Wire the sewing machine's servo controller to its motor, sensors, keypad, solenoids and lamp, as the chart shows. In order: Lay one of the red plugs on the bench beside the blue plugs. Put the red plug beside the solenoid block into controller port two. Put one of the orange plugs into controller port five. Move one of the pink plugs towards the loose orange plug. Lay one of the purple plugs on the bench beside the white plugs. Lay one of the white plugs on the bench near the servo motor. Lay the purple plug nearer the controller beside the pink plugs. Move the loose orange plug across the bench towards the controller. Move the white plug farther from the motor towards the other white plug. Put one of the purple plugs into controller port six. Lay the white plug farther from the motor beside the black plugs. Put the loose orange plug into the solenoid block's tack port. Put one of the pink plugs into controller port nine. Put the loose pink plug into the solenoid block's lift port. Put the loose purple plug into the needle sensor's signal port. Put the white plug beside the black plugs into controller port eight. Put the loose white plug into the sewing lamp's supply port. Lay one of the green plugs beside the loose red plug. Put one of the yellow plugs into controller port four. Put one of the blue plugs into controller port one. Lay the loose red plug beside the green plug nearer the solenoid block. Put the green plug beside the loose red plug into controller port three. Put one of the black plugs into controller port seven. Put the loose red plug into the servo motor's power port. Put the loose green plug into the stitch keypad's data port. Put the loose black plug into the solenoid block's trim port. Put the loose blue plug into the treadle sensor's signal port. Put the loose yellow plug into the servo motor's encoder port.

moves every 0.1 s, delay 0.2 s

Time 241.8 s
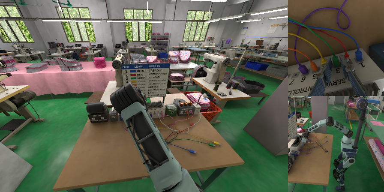C532 R491658417496594533401500487026e486546319 E494532

R510481460500477500500e531461479
R513495453499466500500
R515502450499461500500
R514502450499461500500
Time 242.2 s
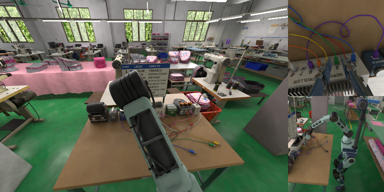C532 R494647404490594533405500470030e494531310 E494532

R514503449499460500500
R514503449499460500500e529488492
R514504449499459500500
R513504449499459500500
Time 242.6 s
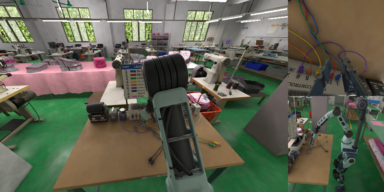C532 R500647383474594522437501422030e514520305 E494532

R514505449499460500500
R515506448499460500500
R515508449499460499500
R515511450499460499500
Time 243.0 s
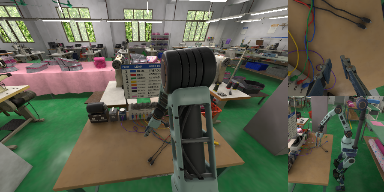C532 R507649357466594501500501400030e524516301 E494532

R514514449498460500500
R514514453498463500500e499501502
R511511462499470499500
R507507474500480499500
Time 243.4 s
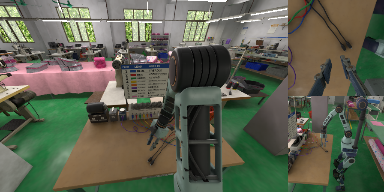C532 R512653339470594484549501413030e527515301 E494532

R504504487499490500500
R502502497499497500500
hold
R500500500
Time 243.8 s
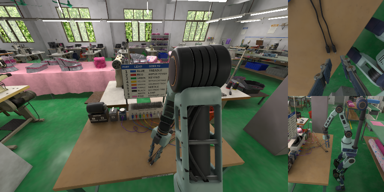C532 R516657326477594475574500433030e526515301 E494532

R501501501500500500490
R506509508
R512518516
R514523519e510518530
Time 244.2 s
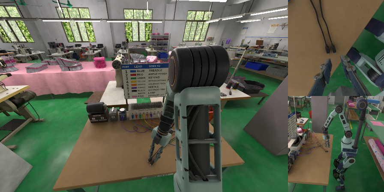C532 R516657327477594475575500433028e526516301 E494532

R513524517e517518528
R509523511e518516522
R503520505e516513516
R498514499e511508509
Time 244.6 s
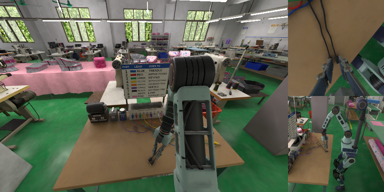C532 R522666334477594474575500433020e530523313 E494532

R496510495e506504505
R494505492e504500500
R492501491e503498497
R491500490e502498497
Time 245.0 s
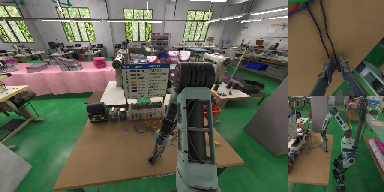C532 R521673334477594474575500433020e536527318 E494532

R491500490e502498497
R491500490e502498497
R492500491e502499498
R495500495e501500499
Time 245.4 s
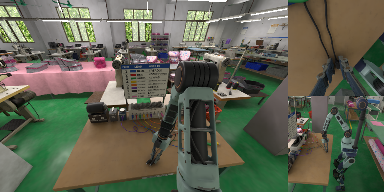C532 R518673330477594475574500433020e536526316 E494532

R498500498e501500500
hold
hold
R499501498
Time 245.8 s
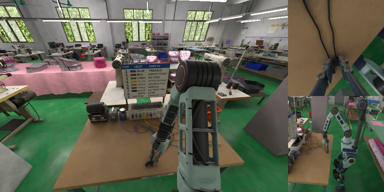C532 R516673328477594475575500433020e537525316 E494532

R497501497500500500480
R497500497
hold
hold
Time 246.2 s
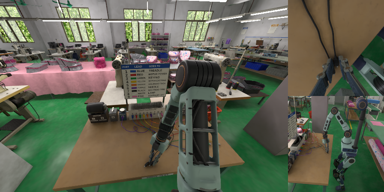C532 R515673327477594475575500433014e537525316 E494532

hold
hold
hold
hold
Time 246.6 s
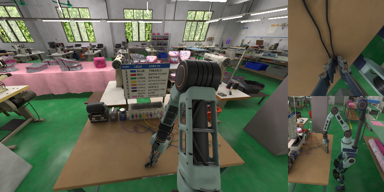C532 R515673327477594475575500433013e537525315 E494532

R500486502500501500500
R501470507500504500500
R502460517500510500500
R502458527499516500500
R503456533499519501500
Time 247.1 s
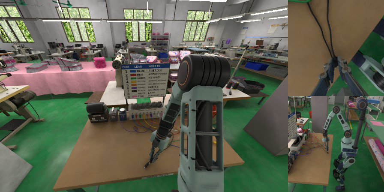C532 R515662330476594477569501428013e536519307 E494532

R503454535499520501500
R503456534500519500500
R502456535500520500500
R503458538500520501500
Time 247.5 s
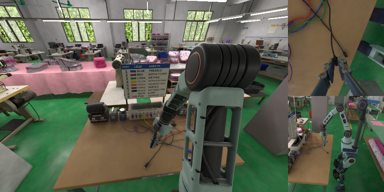C532 R517643344470594484546500411013e535513296 E494532

R505462541500520501500
R507468545500520500500
R507473547500520500500
R508475550500520501500
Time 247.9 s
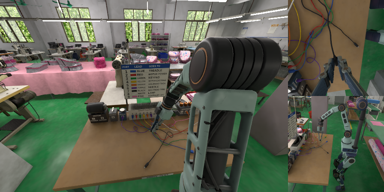C532 R519627362467594494518500402013e535512294 E494532

R508476551500520501500
R508477551500520500500
R503480549501521500500
R487491541501523500500e488507512
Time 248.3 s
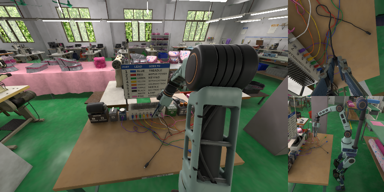C532 R522617380466594502492499400013e536514299 E494532

R469504529501524500500
R456516514501522499500
R452522503501519500500
R451524497501517500500
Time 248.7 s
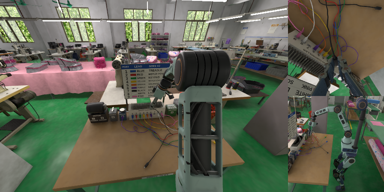C532 R514615396469594513459499409013e531518305 E494532

R450525497500516500500
R449526497500516500500
R457526498500518500500
R484527498500522500500
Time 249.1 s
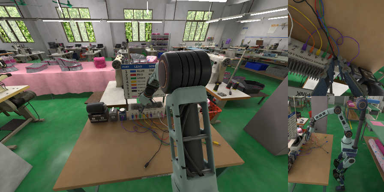C532 R492626396474594521437500422013e522518305 E494532

R515527500501525500500
R542521501501524501500
R556516502500521500500
R562513502500520500500
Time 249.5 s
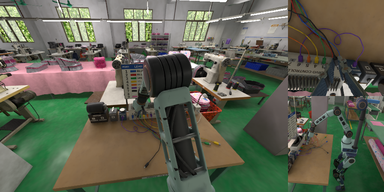C532 R493638395483594530413500451013e514520305 E494532

R561514503500519500500
R559516508500518499500e506507513
R552519515499517499500
R531522525500511499500
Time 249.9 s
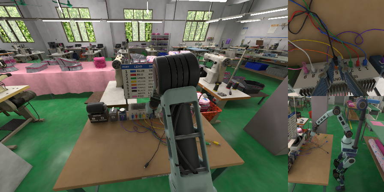C532 R518645398492594534403499477013e518521309 E494532

R511524532501505500500
R500523528
R497519520
R497510510
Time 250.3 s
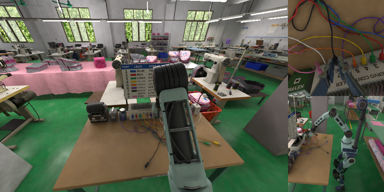C532 R527655409496594534401500488013e519531321 E494532

R499503503
hold
hold
R502501509
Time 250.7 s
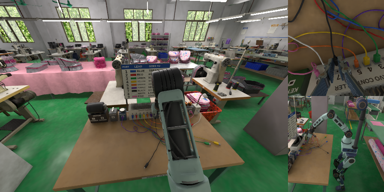C532 R526657412496594535401500488013e519533324 E494532

R504502517
R504503518
R501504513
R499504509
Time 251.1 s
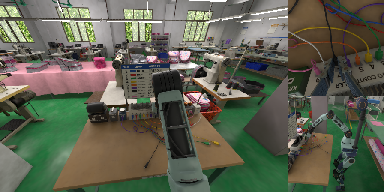C532 R527658416495594534401500488013e519536326 E494532

R499504507
R499503506
R500501505
R499500504
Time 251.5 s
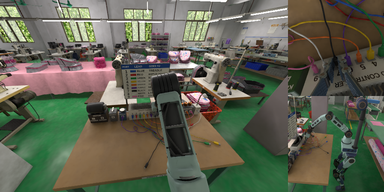C532 R527660420496594534401500488013e519539329 E494532

R499500503
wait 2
R498500506
R498500509
R498500512
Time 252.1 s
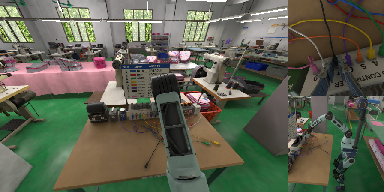C532 R527660421496594534401500488013e519540330 E494532

R497501512
R497501512
hold
hold
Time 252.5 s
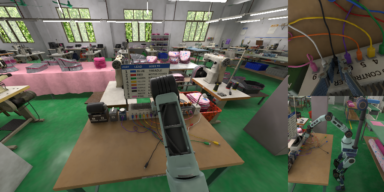C532 R527660423496594533401500488013e518542331 E494532

R499500503
R499500498
R499500497
hold
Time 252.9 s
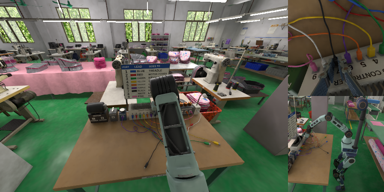C532 R527660423496594533401500488013e518542331 E494532

hold
R499500498499499500510
R499500498499499500508
hold
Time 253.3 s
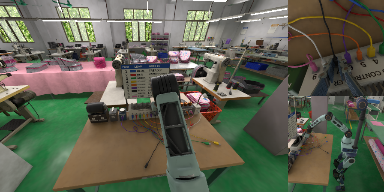C532 R527660423496594535401500488013e519541330 E494532

R500500499
R501493496
R502482490
R505471484500503500513
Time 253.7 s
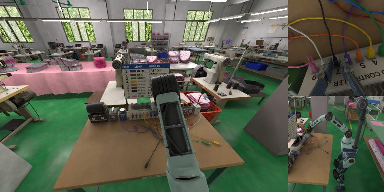C532 R527659421496594534401500487021e519540329 E494532

R510466478500506500500
R522469473500515500500
R538479469499527500500
R549486467499535500500e480489482
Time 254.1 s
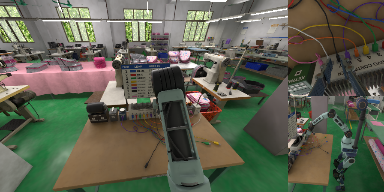C532 R530647414498594535400500494032e518532322 E494532

R552491467499538500500e478496488
R553496467499539499500e481501495
R553502468499539499500e483507502
R546507472499534499500e485511508
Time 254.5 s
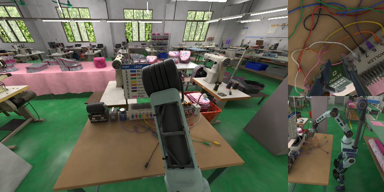C532 R551641400514594531410499544034e512525313 E494532

R532508480500524499500e490511509
R520506488500515499500e493509507
R509503495e496505504
R502501499e497502502
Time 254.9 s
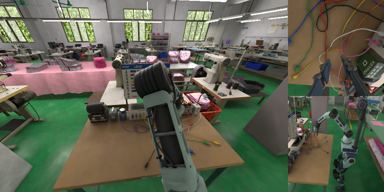C532 R568644389526594522438499578034e508528315 E494532

hold
hold
R513501504500500500496
R528501508500501500500
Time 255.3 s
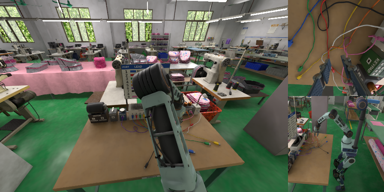C532 R569645389527594521440500580034e506530316 E494532

R544502513
R553503516500501500500
R558503517500502500500
R559503517
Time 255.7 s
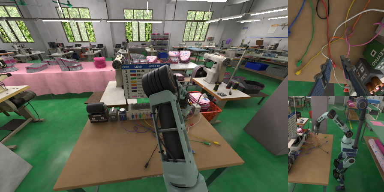C532 R586645394528594520441500581030e517534324 E494532

R559504518501501500500
R560505518501501500500e541527520
R557508517501501500500
R558510517501501500500
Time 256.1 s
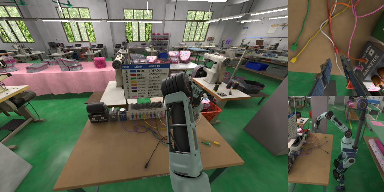C532 R611647402528594519443500582030e535544333 E494532

R557513517501502500500
R553514517
R541512513
R528509509
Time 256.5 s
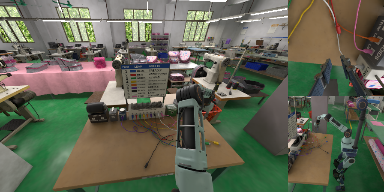C532 R633651408528594517445501583030e550556338 E494532

R513504506
R504501503
hold
hold
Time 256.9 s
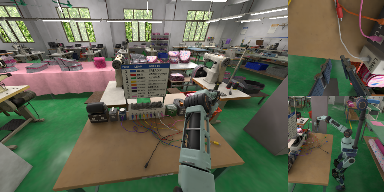C532 R643654411528594518445500583030e562567339 E494532

B500501500
B500506500
B500513500
B500520500
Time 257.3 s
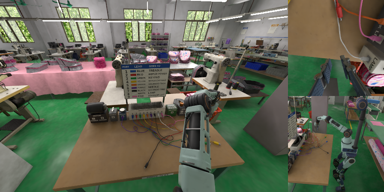C532 R643654411528594519445500583030e562567340 E494532

B499526500
B499531500
B499533500
B500534500
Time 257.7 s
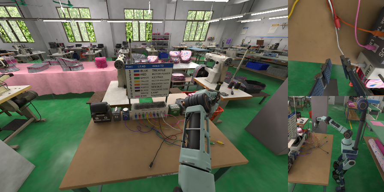C532 R643654411528594519445500583030e564567340 E494532

B500533500
B499532501
B499528501
B500523500
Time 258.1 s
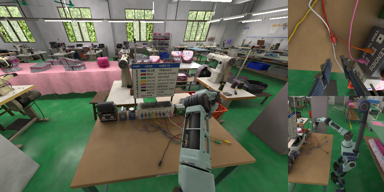C532 R644654411528594519445500583030e564567340 E494532

B500517500
B500510500
hold
hold
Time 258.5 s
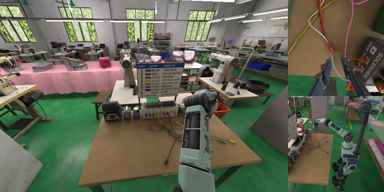C532 R644654411529594519445500583030e562567340 E494532

hold
hold
hold
hold
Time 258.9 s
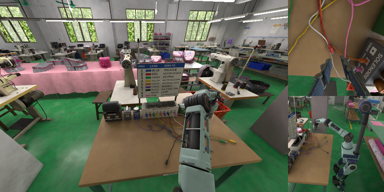C532 R643654411528594519445500583030e562567340 E494532

R502510497500499500489
R504521495500497500500
R505528493500496500500
R504527494
R503523496500498500500
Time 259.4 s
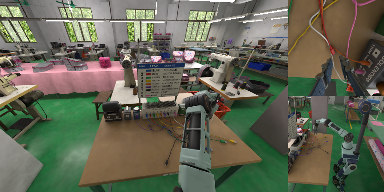C532 R644658410528594519443500582019e563568340 E494532

R501519498
R501516500
R500513500
R500508500
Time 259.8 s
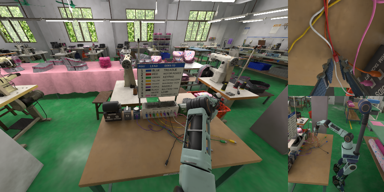C532 R646669408527594520440500580019e565572340 E494532

hold
hold
hold
R500501500500500500481
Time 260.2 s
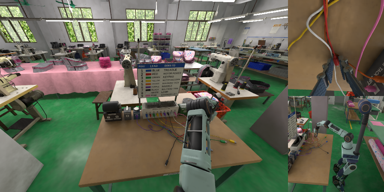C532 R646672408527594520440500580019e566574340 E494532

hold
hold
hold
hold
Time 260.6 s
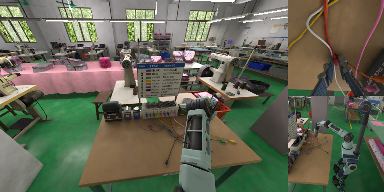C532 R646672409527594520440500580015e566574340 E494532

hold
hold
hold
R500489497
R500479495
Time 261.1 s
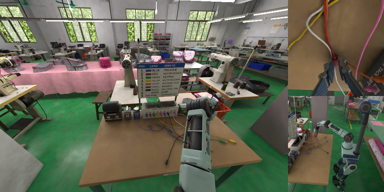C532 R646673408527594520440500580013e566574340 E494532

R500475495
R501480495500500500500
R501488497
hold
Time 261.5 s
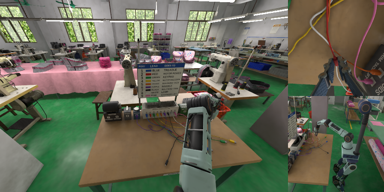C532 R646664407527594521440500580013e565567339 E494532

hold
hold
hold
R490489496500499500500
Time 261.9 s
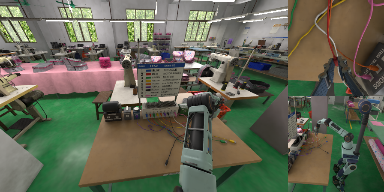C532 R646662406527594520440500580013e564566338 E494532

R479477492500498500500
R468465488500497500500
R461461486499496500500e465456487
R457459485499495500500e462456483
